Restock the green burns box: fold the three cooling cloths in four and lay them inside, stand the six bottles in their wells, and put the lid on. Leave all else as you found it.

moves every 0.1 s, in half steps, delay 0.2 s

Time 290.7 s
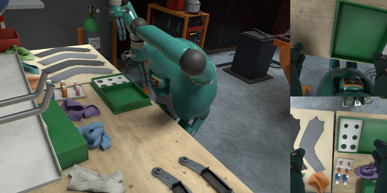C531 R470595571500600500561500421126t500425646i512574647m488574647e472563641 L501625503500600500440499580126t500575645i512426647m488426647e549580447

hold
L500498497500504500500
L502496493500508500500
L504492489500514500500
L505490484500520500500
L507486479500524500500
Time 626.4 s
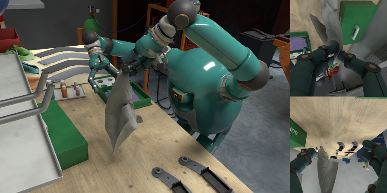C531 R471624477541567438583501556089t500446645i512553646m488553647e455617580 L493576420444578528427470438000t500506643i512492646m488493645e587573413

R494502505491496492500 L503472536516508508500
R494502505489496493500 L504472538515508506500
R494502505489498493500 L503474540515508506500
R492500503492498493500 L502478539515508506500
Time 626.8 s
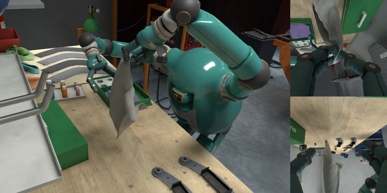C531 R470625478546560435582500558089t500446645i512553646m488553647e455620582 L494570428442571540425473440000t500506643i512492646m488493645e587573414

R494500502494498495500 L503482533512508506500
R497502502494498495500 L504486525509506505500
L503490518507504502500
R498500501499498498500
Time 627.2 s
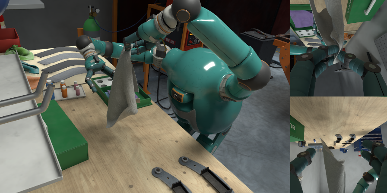C531 R469625478550554432580500559089t500446645i512553646m488553647e455623584 L494565436442564550423475442000t500506643i512492646m488493645e587573413

L500500503
hold
hold
hold
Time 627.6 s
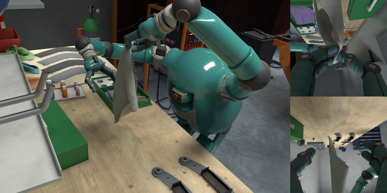C531 R468625478551553432580500560089t500446645i512553646m488553647e456624585 L495565438442563552422476442000t500506643i512492646m488493645e588573413

hold
hold
hold
hold
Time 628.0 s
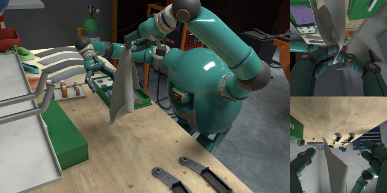C531 R468625478551553432580500560089t500446645i512553646m488553647e456624584 L495565438442563552422476442000t500506643i512492646m488493645e588573413

hold
hold
hold
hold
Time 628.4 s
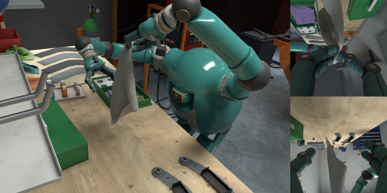C531 R468625478551553432580500560089t500446645i512553646m488553647e456624584 L495565438442563552422476442000t500506643i512492646m488493645e588573413

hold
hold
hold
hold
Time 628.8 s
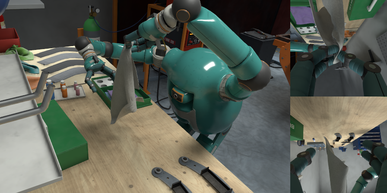C531 R468625478551553432580500560089t500446645i512553646m488553647e456624584 L495565438442563552422476442000t500506643i512492646m488493645e588573413

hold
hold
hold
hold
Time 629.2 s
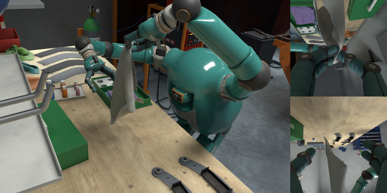C531 R468625478551553432580500560089t500446645i512553646m488553647e456624584 L495564438442563552422476442000t500506643i512492646m488493645e588573413

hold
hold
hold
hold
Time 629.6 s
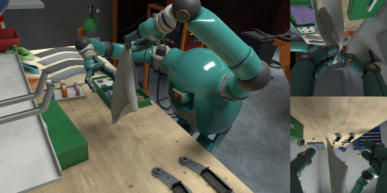C531 R468625478551553432580500560089t500446645i512553646m488553647e456624584 L495565438442563552422476442000t500506643i512492646m488493645e588573413

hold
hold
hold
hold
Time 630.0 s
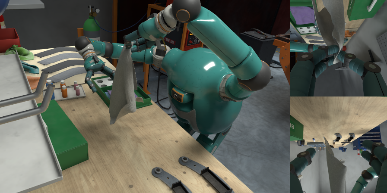C531 R468625478551553432580500560089t500446645i512553646m488553647e456624584 L495565438442563552422476442000t500506643i512492646m488493645e588573413

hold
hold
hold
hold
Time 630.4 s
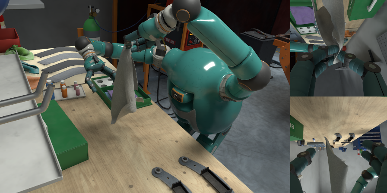C531 R468625478551553432580500560089t500446645i512553646m488553647e456624584 L495565438442563552422476442000t500506643i512492646m488493645e588573413

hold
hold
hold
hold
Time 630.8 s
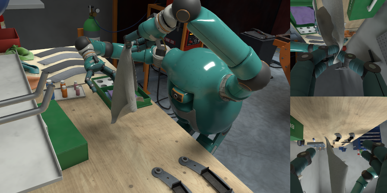C531 R468625478551553432580500560089t500446645i512553646m488553647e456624584 L495565438442563552422476442000t500506643i512492646m488493645e588573413

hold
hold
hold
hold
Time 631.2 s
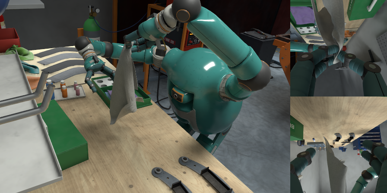C531 R468625478551553432580500560089t500446645i512553646m488553647e456624584 L495565438442563552422476442000t500506643i512492646m488493645e588573413

R502498499500502500500 L498500501500496500500
R504496499500504500500t500501500i500499500m500499500 L497500500500492500500
R508494501497506500500 L499498498500490500500
R510492500497508500500t500502500m500501500 L499500498500488500500
R510490500499508498500t500505500i500497500m500497500 L497500500500486500500i500508497
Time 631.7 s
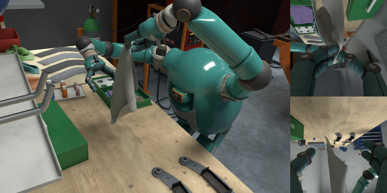C531 R469624478550552430581500558088t500447645i512552646m488552647e456624586 L494564437439563549425476438000t500506643i512492646m488493645e589573413

R510488500499510498500t500502500 L496500501501484502500
R511488501497510500500t500503500i500497500 L497498500501482502500
R511490501497510500500t500501500i500498500m500497500 L497498500500482500500
R513490500499510498500t500502500i500497500m500497500 L496500501500484500500
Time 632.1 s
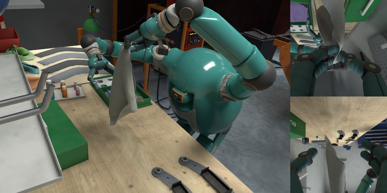C531 R471621478545551426585500552083t500450645i512550646m488550647e456622589 L493564437434562542433476430000t500506643i512492646m488493645e592572412

R513488500499510498500t500501500i500498500 L496500501500484500500i500508497
R512488499497510500500t500501500i500497500m500498500 L497500500500482500500
R510488500497510500500t500506500i500494500m500495500 L497500500498482501500
R511490501497510500500t500501500i500498500m500499500 L497500500498484501500
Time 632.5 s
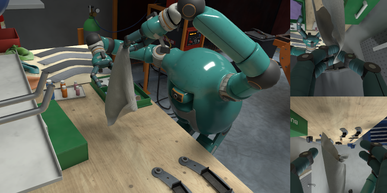C531 R474619478540550423589500546079t500451645i512548646m488548647e457620591 L493564437430562534442476423000t500506643i512492646m488493645e594571413

R513490500499510498500t500505500i500495500m500495500 L496500501500484500500e500500500
R513490500499510498500t500499500i500499500m500499500 L494500499500482500500t500492497
R512488499497508500500t500501500 L496500498500482500500e497500500
R511488501497508500500i500501500 L497498500500482500500
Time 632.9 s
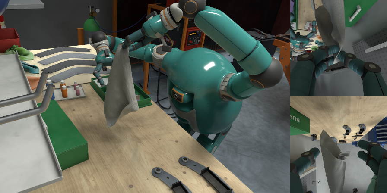C531 R476617478534548419592500539072t500455645i512544646m488544647e458618594 L492564437426562524452476416000t500506643i512492646m488493645e596571413

R511488501499510498500i500499500m500499500 L496500501500484500500i500509496m500506497
R513490500499510498500t500501500 L496500501499484498500e494498502
R513490500497510500500m500499500 L496500501499482498500
R510490500498510501500t500505500i500497500m500497500 L494500499500482500500
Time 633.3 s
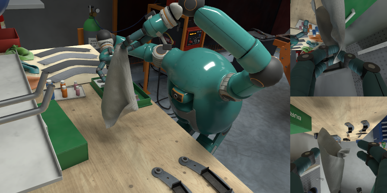C531 R479614478528547416595500532071t500455645i512543646m488544647e459615597 L491564437423562514463476410000t500506643i512492646m488492645e596570414

R512488499499510498500t500503500i500498500 L496498501501484502500e494500502
R513488500499510498500t500504500i500497500m500497500 L497500500500484500500
R513490500497510500500t500501500m500498500 L496500498500482500500e491498505
R513488500497510500500t500505500i500496500m500497500 L496500501500482500500
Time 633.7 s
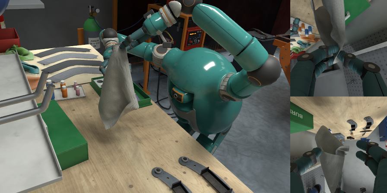C531 R481612478522546414597500524066t500458645i512541646m488541647e460612598 L490564436422562505475476406000t500506643i512492646m488493645e594569414

R513490500499510498500t500501500i500498500m500498500 L496500501500484500500e488498504
R510490500499508498500t500504500i500497500m500497500 L496498501500484500500
R509492498500508500500t500501500i500499500m500499500 L497500500500486500500e488498504
R507492499500506500500t500499500i500500501 L497500500500490500500
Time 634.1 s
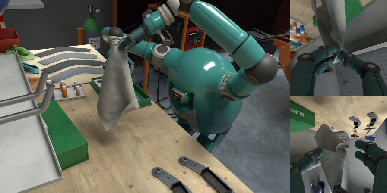C531 R483610478515544412599500517060t500461645i512538646m488539647e461609599 L489564436422562494488476404000t500506643i512492646m488493645e592569415

R506496501500504500500t500499500i500501500 L497502500500492500500e488502501
R503498500 Le490504500
hold
hold
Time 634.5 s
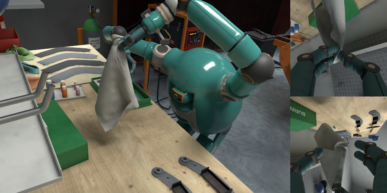C531 R485608478511544411599500513060t500461645i512538647m488538647e461607599 L488564436423562489495476403000t500506643i512492646m488493645e590569416

hold
hold
hold
hold
hold
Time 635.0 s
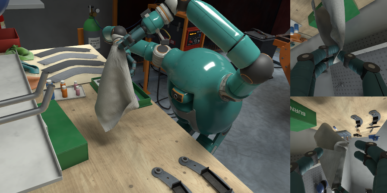C531 R485608478511544411599500513060t500461645i512538647m488538647e461607598 L488564436423562489495476403000t500506643i512492646m488493645e589569416

hold
hold
hold
hold
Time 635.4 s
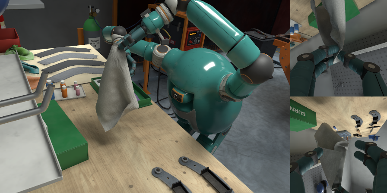C531 R485608478511544411599500513060t500461645i512538647m488538647e461607598 L488564436423562489495476403000t500506643i512492646m488493645e590569416

R500500497498502501500i500499500 L500500500500496500500
R501500494498504504500t500501500 L497500500500494500500
R503500490499506506500m500499500 L494500502500490500500
R503502488499508506500e497490487 L491500502500486500500e483496508
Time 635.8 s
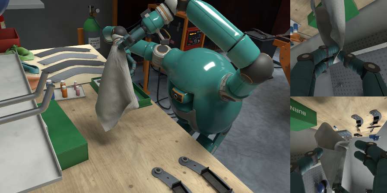C531 R485608477510544411599501512060t500461645i512538647m488538647e461607598 L488564436423562487497476403000t500506643i512492646m488493645e589569416

R502502486498510507500t500504500i500497500m500497500 L491500502500484500500e479498509
R501500484496510508500t500501500i500498500 L491500502498484501500e479498509
R502502483497510510500t500504500i500497500m500497500 L492498503498484501500e479496512
R504500482497512510500t500501500i500499500m500499500 L491498502500482500500e477494513
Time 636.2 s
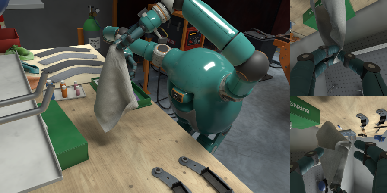C531 R485608474501542409600506504055t500464645i512536647m488536647e460606594 L486564436425562478508476403000t500506643i512492646m488493645e585568418

R502500483499512508500i500499500m500499500 L491500502500482500500
R502500483497510510500t500501500 L490500503500484500500
R502502483496510508500t500500501i500499500m500499500 L490502503500484500500
R502502483496512508500t500501500 L491500502500482500500
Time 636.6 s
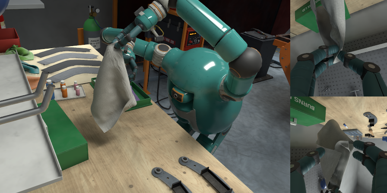C531 R485608471491541409599513496053t500465645i512535647m488535647e458605589 L484564436428562470519476405000t500506643i512492646m488493645e582567420

R502502483499512508500t500504499i500497499m500497499 L491500502500482500500
R502500483499512508500t500501500i500497500m500498500 L491500502497482500500
R502500483497512510500t500504499m500497499 L490498503498484501500
R502500483497510510500t500500501m500498500 L490498503500484500500
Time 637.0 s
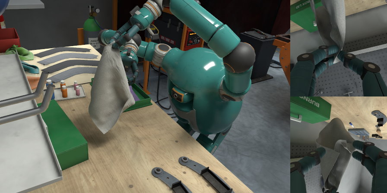C531 R485609467481538409597519487049t500467645i512534646m488534646e457606582 L482564436433563461531476408000t500506643i512492646m488493645e578564424

R502502483497510510500t500504500i500498500m500497500 L490500500500482500500
R501502484496512508500t500500501i500499500m500501500 L491500502500482500500
R501500484498510507500i500499500m500499500e499496463 L491500502500484500500
R502500486498508507500t500498500e501492469 L491500502500486500500
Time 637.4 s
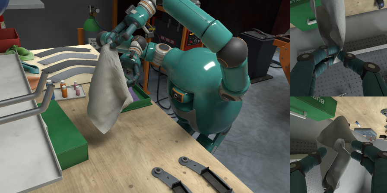C531 R485609463470533411594525478044t500470646i512531647m488531646e456606571 L480564437439562451544476414000t500506643i512492646m488493645e572562430

R501500489498508507500 L494500502500490500500
R502500493 L496500501498494501500
R502500496498502501500 L497500500498496501500
hold
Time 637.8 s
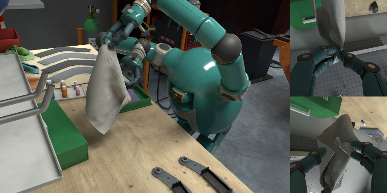C531 R485608460464531412592529472046t500468646i512531647m488531646e456605565 L479564437443562446551476418000t500506643i512492646m488493645e569561434

hold
hold
hold
hold
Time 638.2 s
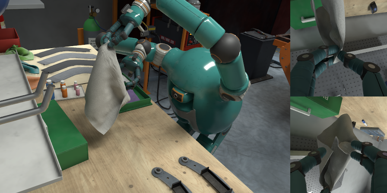C531 R486608460463530412592529472046t500468646i512531647m488531646e456606565 L479564437443562446552476418000t500506643i512492646m488493645e569561434

hold
hold
hold
hold
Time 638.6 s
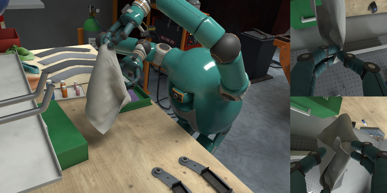C531 R486608460463530412592529472046t500468646i512531647m488531646e456606565 L479564437443562446552476418000t500506643i512492646m488493645e569561434

R499502496t500503499i500498500m500499500
R498504491t500506499i500496500m500496500
R496504485t500503500i500498500m500499500
R495506484t500506499i500495499m500496499
R495508481t500501500i500499500m500499500
